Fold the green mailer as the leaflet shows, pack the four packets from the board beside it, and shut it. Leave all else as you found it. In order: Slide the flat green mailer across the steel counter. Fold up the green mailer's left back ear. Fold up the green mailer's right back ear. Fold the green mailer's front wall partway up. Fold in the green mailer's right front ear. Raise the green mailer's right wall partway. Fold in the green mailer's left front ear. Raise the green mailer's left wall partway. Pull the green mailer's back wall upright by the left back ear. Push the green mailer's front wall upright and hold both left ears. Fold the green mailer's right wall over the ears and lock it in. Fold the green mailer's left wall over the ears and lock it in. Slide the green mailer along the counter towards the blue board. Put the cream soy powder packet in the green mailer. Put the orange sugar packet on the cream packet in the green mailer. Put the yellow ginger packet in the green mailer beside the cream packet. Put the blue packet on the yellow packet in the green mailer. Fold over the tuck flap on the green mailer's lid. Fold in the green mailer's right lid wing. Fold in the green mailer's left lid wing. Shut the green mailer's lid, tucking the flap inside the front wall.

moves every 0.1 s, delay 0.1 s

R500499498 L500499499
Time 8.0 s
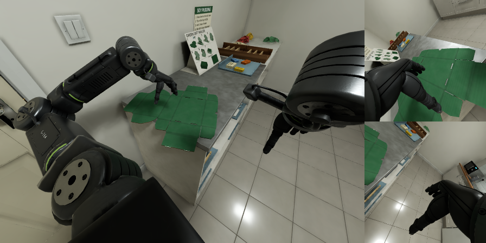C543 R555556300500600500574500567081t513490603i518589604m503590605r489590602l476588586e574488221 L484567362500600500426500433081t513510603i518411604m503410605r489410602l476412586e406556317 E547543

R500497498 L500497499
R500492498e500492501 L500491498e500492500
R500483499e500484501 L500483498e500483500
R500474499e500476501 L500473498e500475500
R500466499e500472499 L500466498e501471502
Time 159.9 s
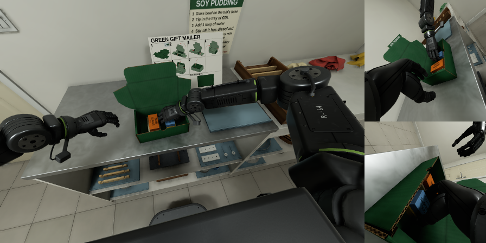C552 R485619349488590542403500474057t513505605i518574606m503575606r489574602l478574591e577550319 L434595319507595531427527437040t513487604i518435605m503435605r490434602l477433592e370550231 E488552

Re506528495
Re509535492
Re507538491
R502500500e506533491
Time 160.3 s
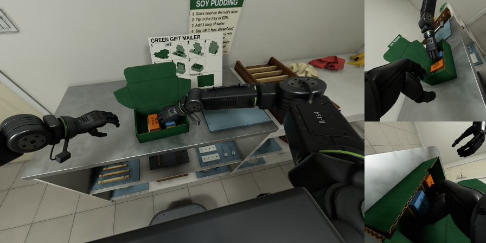C552 R485619349488590542404500474057t513505605i518574606m503575606r489574602l478574591e580560317 L434595319507595531427527437040t513487604i518435605m503435605r490434602l477433592e370550231 E488552

Re503522494
hold
hold
hold
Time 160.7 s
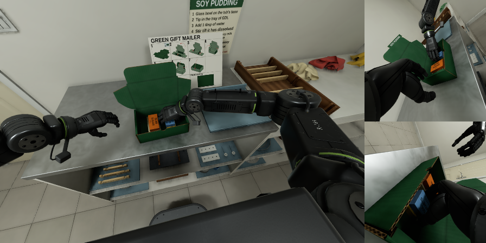C552 R485620349488590542403500474057t513505605i518574606m503575606r489574602l478574591e581565315 L434595319507595531427527437040t513487604i518435605m503435605r490434602l477433592e370550231 E488552

hold
R492481496
R485462494
R484440492499500501500
R491428491497502504500
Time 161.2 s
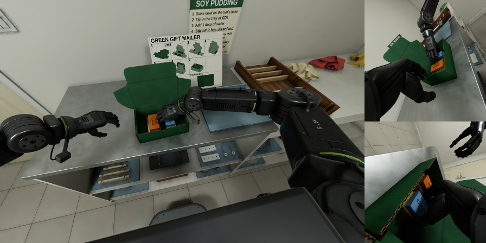C552 R482614349488590542403500474057t513505605i518574606m503575606r489574602l478574591e579562317 L434595319507595531427527437040t513487604i518435605m503435605r490434602l477433592e370550231 E488552

R504426492492506511500
R516431494486510518500t500501500i500499500m500497500r500498500l499497500
R524441496482513524500t500503500i500497500m500495500r500495500
R527449498480514528500
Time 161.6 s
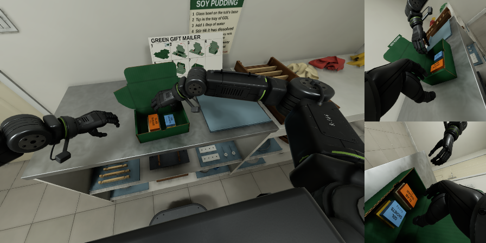C552 R483592346481592535403487481056t513505605i518574606m503573606r489573602l477572592e586556315 L434595319507595531427527437040t513487604i518435605m503435605r490434602l477433592e371550231 E488552

R526455500480515530500t500503500i500497500m500496500e541503474
R524457501481515531500t500503500i500497500
R521458504483516532500i500499500m500498499
R518458506486517533500t500509499i500496499m500497499
